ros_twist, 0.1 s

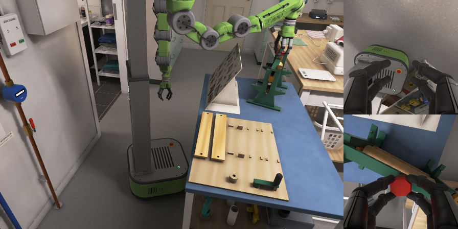R 679 -187 1132, 1 -2 -100, 21 98 -2, 22, tips 19 -18 145, 18 19 145, -18 17 145, -18 -17 145. L 135 388 552, -6 -20 -98, 98 19 -10, 40, tips 18 28 147, 18 -27 147, -18 -27 147, -18 27 147. Base. Camera -219 -1311 1574, 20 80 -56, 98 -22 3

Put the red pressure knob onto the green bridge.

right_twist: {linear: {x: -0.010, y: -0.005, z: 0.000}, angular: {x: 0.00, y: 0.01, z: -2.14}}
right_gripper: {position: 0.007}
right_thumb: {thumb_x: 0.000, thumb_y: 0.000, thumb_z: 0.000}
right_index: {index_x: 0.000, index_y: 0.000, index_z: 0.000}
right_middle: {middle_x: 0.000, middle_y: 0.000, middle_z: 0.000}
right_ring: {ring_x: 0.000, ring_y: 0.000, ring_z: 0.000}
left_twist: {linear: {x: 0.000, y: 0.000, z: 0.000}, angular: {x: 0.00, y: 0.00, z: 0.00}}
left_gripper: {position: 0.040}
left_thumb: {thumb_x: 0.000, thumb_y: 0.000, thumb_z: 0.000}
left_index: {index_x: 0.000, index_y: 0.000, index_z: 0.000}
left_middle: {middle_x: 0.000, middle_y: 0.000, middle_z: 0.000}
left_ring: {ring_x: 0.000, ring_y: 0.000, ring_z: 0.000}
cmd_vel: {linear: {x: 0.000, y: 0.000}, angular: {z: 0.00}}
